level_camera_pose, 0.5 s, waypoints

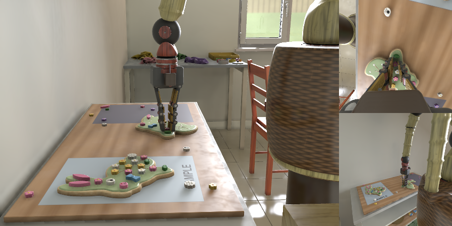R -10 307 1038, 0 100 0, -96 0 -26, 14. Base. Camera 353, 0 25 97, 100 1 0
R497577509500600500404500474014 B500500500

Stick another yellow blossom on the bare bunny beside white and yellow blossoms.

R497577510500600500404500474030
